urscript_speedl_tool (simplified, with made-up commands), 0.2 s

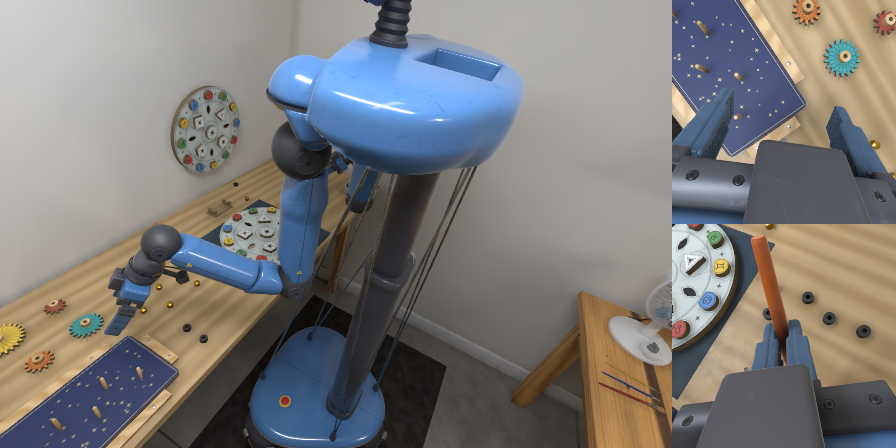R 42 736 1297, -75 66 -9, -13 -1 99, 11. L -393 693 487, -50 85 -16, -30 0 95, 94. Base. Camera 880, 9 61 79, 99 -15 0

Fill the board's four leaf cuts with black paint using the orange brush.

right: speedl(in_tool([-0.154, 0.174, -0.171, -0.63, 0.21, 0.49]), a=5)
right: rq_move(254)
left: speedl(in_tool([0.000, 0.000, 0.000, 0.00, 0.00, 0.00]), a=5)
left: rq_move(0)
set_base([0.000, 0.000, 0.00])
